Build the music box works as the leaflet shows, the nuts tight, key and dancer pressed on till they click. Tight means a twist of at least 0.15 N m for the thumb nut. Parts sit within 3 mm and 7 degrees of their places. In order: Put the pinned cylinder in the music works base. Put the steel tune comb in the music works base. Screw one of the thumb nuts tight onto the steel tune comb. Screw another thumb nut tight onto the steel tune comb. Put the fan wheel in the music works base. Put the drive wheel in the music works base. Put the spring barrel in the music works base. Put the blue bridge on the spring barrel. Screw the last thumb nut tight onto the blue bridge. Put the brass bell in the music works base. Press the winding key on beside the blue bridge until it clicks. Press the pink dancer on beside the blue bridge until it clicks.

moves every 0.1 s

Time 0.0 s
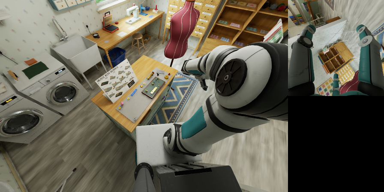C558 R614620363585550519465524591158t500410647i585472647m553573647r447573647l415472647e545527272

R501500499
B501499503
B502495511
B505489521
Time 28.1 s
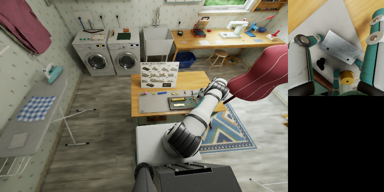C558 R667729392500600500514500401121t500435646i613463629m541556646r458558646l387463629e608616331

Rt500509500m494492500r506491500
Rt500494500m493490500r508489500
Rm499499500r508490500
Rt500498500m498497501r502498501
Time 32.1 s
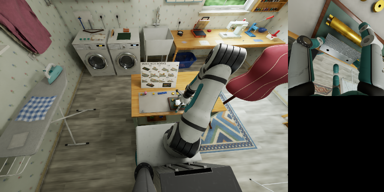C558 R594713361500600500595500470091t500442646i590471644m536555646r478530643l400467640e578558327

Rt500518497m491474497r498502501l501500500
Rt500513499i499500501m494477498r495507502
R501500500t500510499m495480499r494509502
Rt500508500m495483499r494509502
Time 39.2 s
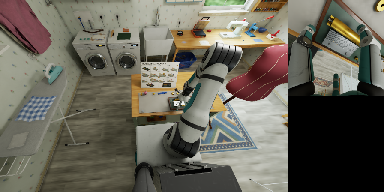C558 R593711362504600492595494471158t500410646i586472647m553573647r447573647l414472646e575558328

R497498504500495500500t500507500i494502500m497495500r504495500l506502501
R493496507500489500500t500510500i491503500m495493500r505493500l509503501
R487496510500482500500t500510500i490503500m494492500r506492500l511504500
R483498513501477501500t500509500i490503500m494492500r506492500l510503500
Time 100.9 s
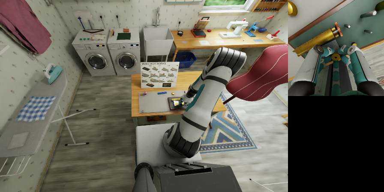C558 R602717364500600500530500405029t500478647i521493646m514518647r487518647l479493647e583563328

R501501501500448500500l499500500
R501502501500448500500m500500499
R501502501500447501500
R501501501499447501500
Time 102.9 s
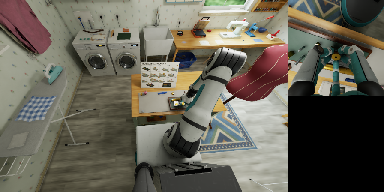C558 R602717364500600500410500544029t500478647i521493646m514518646r487518646l478493647e583563328

R501501501500447500500
R501501501500447500500
R501501501500448500500t500503499i498500500m499499500r501498500l503501499
R501502501500448500500t500506499i496501500m497497500r502496500l506502499
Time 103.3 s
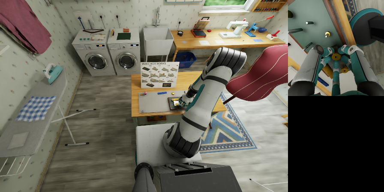C558 R602716364500600500406500467029t500478647i521493646m514518646r487518646l479493647e582563328

R501502501500451500500t500505500l505502500
R502502501500469500500t500504500i495502500m497497500r503496500l504502500
Rt500499500i495502500m501500500r503496500
Rt500503498i497501498m498497498r503497498l504502498
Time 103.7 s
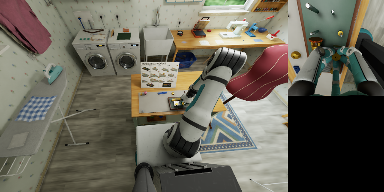C558 R602717364500600500431500428023t500482647i518494647m511516647r488515648l482494647e583563328

R501502501499500500500t500506497i493502496m496493496r506494495l508503495
R501502501t500510496i489503493m493490494r508490493l512504493
R501501501500500500500t500509496r509490493l512504493
Ri489503494
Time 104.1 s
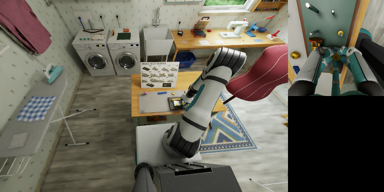C558 R602717364500600500431500428020t500483646i517495646m511515646r489514646l484494646e583563328

R501501501500504500500t500507496m493492495r508492494l510504494
R501501501500522500500i491502495m494493496r507493495l509503495
R501501501500541500500t500506497i492501496m495494497r506494496l508503496
R501501501500551500500t500505498i493502496m495495497l507502497
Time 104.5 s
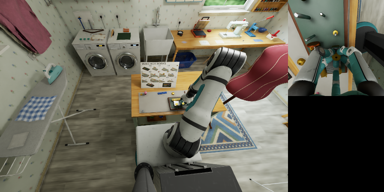C558 R602717364501600500412501453020t500483646i517494646m512515646r489515646l484495646e582563328

R501501501500553501500
R501501501500552501500m494496497r504494497l507501497
R501501501500552500500i494503497
R501501501500553500500
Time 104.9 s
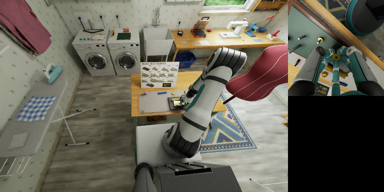C558 R602717364500600500404500529021t500482647i517494646m511515646r489515647l483495647e582563328

R501501501500553500500t500505497i494502497
R501502501500553500500m495496497
R501502502500553500500
R501501502500552501500
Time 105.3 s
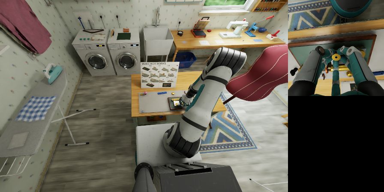C558 R602717364501600500454500589021t500482646i517494646m511515646r489515647l483494647e582563328

R501501502500552501500
R501501502500553500500
R501501502500553500500
R501501502500553500500
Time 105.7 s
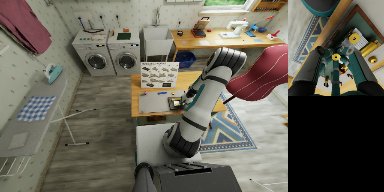C558 R602717364500600500530500595021t500482646i517494646m511515646r489514647l483494647e583563329

R501501502500553500500
R501501502500553500500
R501501502500552500500
R501501502500552500500
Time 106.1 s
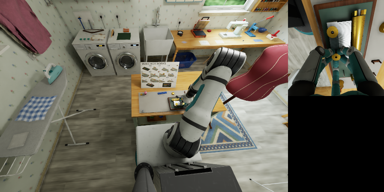C558 R602717364500600500589500546021t500482646i517494646m511515646r489514647l483494647e582563329

R502501502501553500500
R502501502501553500500
R502501502500553500500
R502501502500553500500t500505498m495497498r505495496l507501496
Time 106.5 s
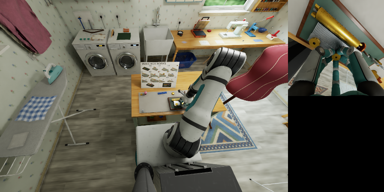C558 R602717364500600500595500468021t500482646i517494646m511515646r489514647l483494647e583563329

R502501501500553500500
R502501501501553500500
R502501501500552500500
R501501501500552500500i495502498m496497498l506501497
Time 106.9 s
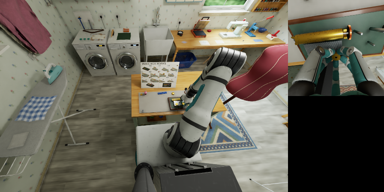C558 R602717364500600500544500410021t500482647i517494646m511515646r489515646l483494646e583563328

R501501501500553500500t500502499i498501499m498499499r502498499l503501499
R501501501500553500500t500499500i500499500m500500499r499500500l499500500
R502502501500539500500m500501500
R501502501500518500500t500499500i501500500m500501500r500501500
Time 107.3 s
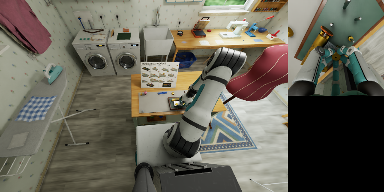C558 R602717364500600500475500403023t500481647i518493647m512516646r488516647l482494647e583563328

Rt500499500m500501500r500501500l499499500
Rt500498500i503500500m501502500r499502500l499499500
Rt500498500m502502500l498498500
R501501501500488500500m501502500l498499500
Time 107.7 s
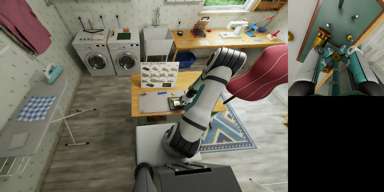C558 R602717364500600500473500404027t500479647i520493647m513518646r487517647l480493647e583563328

R501501501500467500500t500498500m501500500
R501501501499452500500
R502502501499448500500
R501502501500448500500
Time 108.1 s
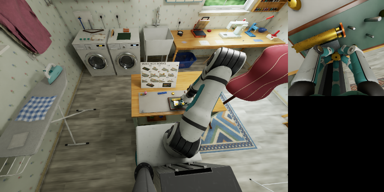C558 R602717364501600500541500409029t500477647i521493647m513518646r487518647l479492647e582563329

R501502501500447501500
R501501501500447501500
R502501501500447500500
R501501501500448500500
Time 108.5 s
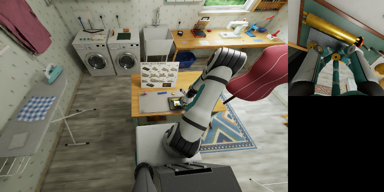C558 R602717364500600500594500465029t500477647i521493647m513518646r487518647l479492647e583563328

R501502502499448500500
R501502502500447500500
R501502501500447500500
R501501501500448500500
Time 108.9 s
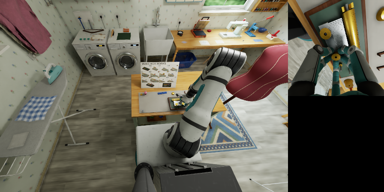C558 R602717364500600500591500542029t500477647i521493647m513518646r487518647l479492647e583563328

R501501501500447500500
R501502501499447500500
R502502501499448500500
R501501502500448500500
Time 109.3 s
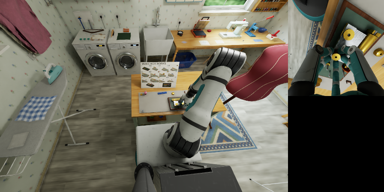C558 R602717364500600500534500594029t500477647i521493647m513518646r487518647l479492647e583563329

R501501501500447500500
R501502501500447500500
R501502501500448500500
R501501502499448500500
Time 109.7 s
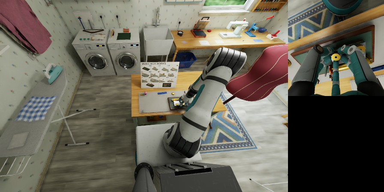C558 R602717364500600500457500590029t500477647i521493647m513518646r487518647l479492647e583563328

R501501501499447500500
R501502501500447500500
R502502501500448500500
R502501501500447500500
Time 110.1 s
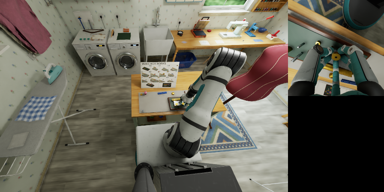C558 R602717364500600500406500533029t500477647i521493647m513518646r487518647l479492647e583563328

R501501501500447500500
R501502501500448500500
R501502502500448500500t500503500i498501500m499499500r502498500l502502500
R501502502499447500500t500506500i495502500m497497500r504496500l505502500
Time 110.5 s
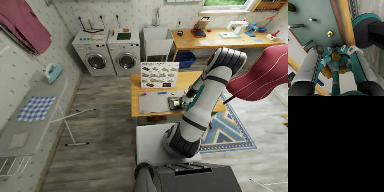C558 R602717364500600500410500456027t500478647i520493647m513517646r487517647l480493647e583563328

R501501501499452500500l505502500
R501501501500472500500t500506500i495502500m497496500r504495500l505502500
R501501501500491500500t500502499i498500499m500499500r502498499l502501499
Rt500505497i493502496m497495497r504494496l506503496
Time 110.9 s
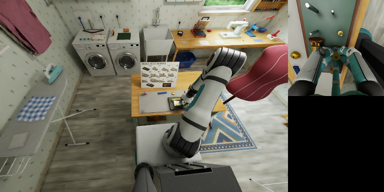C558 R602717364500600500431500428022t500482648i518494648m511516647r489515648l482494648e582563328

R501502501500500500500t500508495i489503493m494491494r507490492l511504493
Rt500510495i487504493m493489493r509489492l513505493
R501501501500505500500t500509495i488503494m494491494r508490493l512504494
R501501501500524500500t500508496i490503495m495492495r507491495l510503495
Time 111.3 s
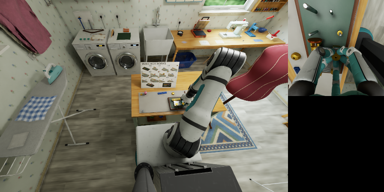C558 R602717364501600500426500433020t500483647i517494647m511515646r490515647l483495647e582563328

R501501501500543500500t500507496i491503495m496493496r506492495l509502495
R501501501500551501500t500506497i492504496m496494497r505492496l509501496
R501501501500552501500i493504496m496495497l508501496
R501501501500553500500t500506497r504493496
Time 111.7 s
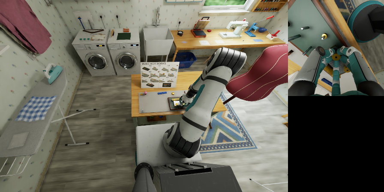C558 R602717364500600500400500502020t500482647i517494647m511515646r490515647l483495647e583563328

R501501501500553500500
R501501501500552500500
R501501501500552500500m496495497
R501501501500553500500
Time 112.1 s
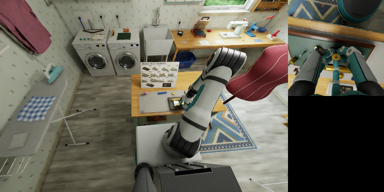C558 R602717364500600500431500572020t500482647i517494647m511515646r490515647l483494647e583563328

R501501501500553500500
R501501502500553501500
R501501502500553501500
R501501502500553500500
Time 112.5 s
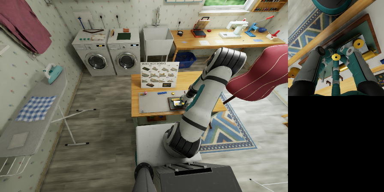C558 R602717364500600500503500600020t500482647i517494647m511515646r490515647l483494647e583563329

R501501502500552500500
R501501502500552500500
R501501502500553500500
R501501502500553500500
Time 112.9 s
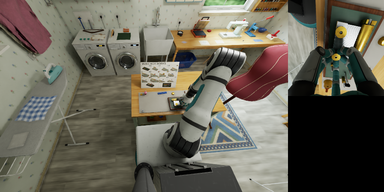C558 R602717364500600500573500568020t500482647i517494647m511515646r490515647l483494647e582563329

R501501502500553500500
R501501502500553500500
R501501502500553500500t500505497i494504497r504493496l508501496
R502501501501552500500
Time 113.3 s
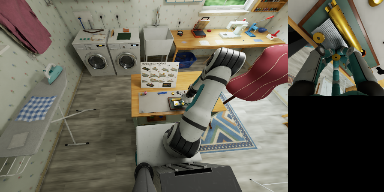C558 R602717364500600500600500496021t500482647i517495646m511515646r489515647l483494647e582563329

R502501501501552500500
R501501502500553500500
R501501502500553500500
R501501501500553500500
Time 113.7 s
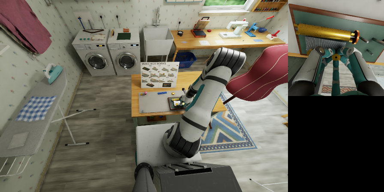C558 R602717364500600500567500426021t500482646i517495647m511515646r489515647l483494647e583563329

R502501501500553500500
R502501501500552500500t500505498i494502497m497495497r504494497l506501497
R501501501500552500500t500502499i498501499m499498499r502498499l503501499
R501501501500552500500t500499500i501500500m500501500r500501500l500500499
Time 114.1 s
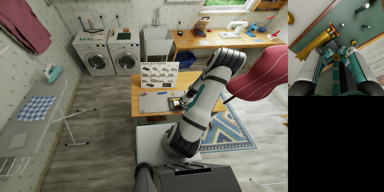C558 R602717364500600500495500400021t500482647i518494647m511515646r489515647l482494647e583563329

R501501501500537500500m500501500l499500500
R501501501500516500500t500499500i501500500m500501500r499500500
Rt500499500i501500500m501501500r499500500l499499500
R501502501t500498500i502500500m502502500r498501500l498499500
Rt500498500r498502500
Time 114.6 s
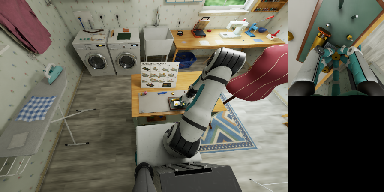C558 R602717364500600500471500404025t500480647i519494647m512517646r488516647l481493647e583563329

R501502501500488500500i502500500m501501500l498499500
R501502501500467500500
R501501501500453500500r499501500
R501501501500448500500
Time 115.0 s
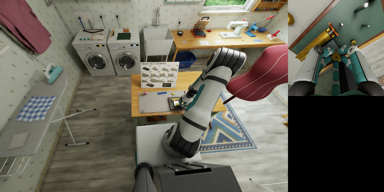C558 R602717364500600500513500401028t500478647i521494647m513518646r487518647l479493647e583563329

R502502502500447500500
R502502502499448500500i500499500
R501501501499448500500t500499500
R501501501500447501500
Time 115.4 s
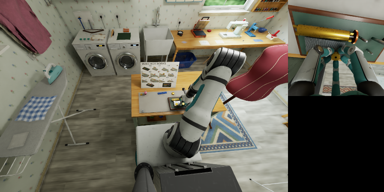C558 R602717364501600500579499439029t500478647i521493647m513518646r486518647l479493647e582563329

R501502501500447501500r501500500
R501502501500448500500
R501502501500448500500
R501501502500447500500r502501499
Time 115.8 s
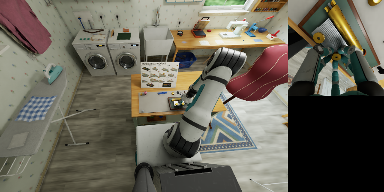C558 R602717364500600500599500513030t500477647i521493647m513518646r483516647l479493647e583563329

R502501503500447500500r504502499
R502501504500447500500
R501502501500447500500
R501502501500447500500l500501500
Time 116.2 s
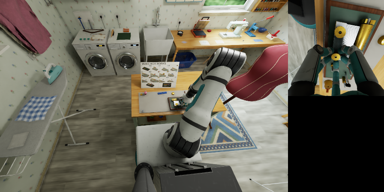C558 R602717364500600500560500580029t500477647i521493647m513518646r487518646l479493647e583563328

R502502501500447500500
R501501501500448500500
R501501501500448500500
R501502501499447500500
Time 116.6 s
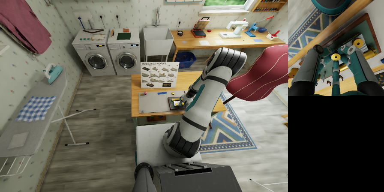C558 R602717364500600500485500599029t500477647i521493647m513518646r487518646l479493647e583563328

R501502502499447500500
R501501502500447500500
R501501501500448500500
R501502501500448500500
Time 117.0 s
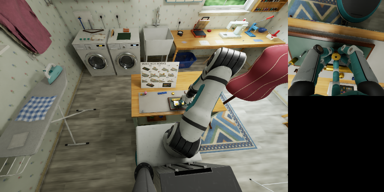C558 R602717364500600500419500559029t500477647i521493647m513518646r487518646l479493647e583563329

R501502501500447500500
R501502501500447500500
R501501501500448500500
R501501501500448500500t500503500i497501500m499498500r501498500l503501500
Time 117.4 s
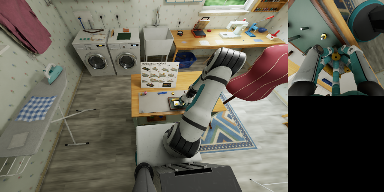C558 R602717364500600500401500484029t500477647i521493647m513518646r487518646l479493647e583563329

R502501501500447500500t500505500i494502500m497496500r502496500l505501500
R502502501500452500500t500505500l505501500
R501502501500472500500t500505500i494502499m497496500r503496500l506502500
R501502501500491500500t500501500i497500499m499499500r501499500l502501499
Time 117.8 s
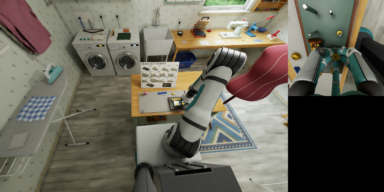C558 R602717364500600500430500428022t500482647i518495648m511516647r488516647l482493648e583563328

Rt500504498i492501496m497495497r504496497l507503496
Rt500507495i488503493m494491494r507492494l511505493
R501502501499505500500t500509495i486503492m494489493r508490493l512506492
R501501502500524500500t500507496i488503494m495491495r506492495l510505494
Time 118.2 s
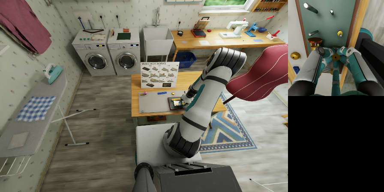C558 R602717364500600500429500430020t500483646i517495647m510515646r489515646l483494647e583563329

R501501501500543500500t500506497i490503495m496493496r505493496l509504495
R501501501500551500500t500505497i491503495m495494496r503493496l508503496
R501501502500552500500
R501501502500553500500m495495496
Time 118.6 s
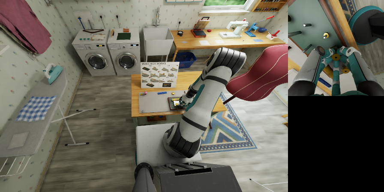C558 R602717364500600500400500492020t500482646i517494647m511514646r490515646l483495647e583563329

R501501502500553500500t500505498i492503496r502494497l507502497
R501501501500552500500m495495497
R501501501500552500500
R501501502500553500500
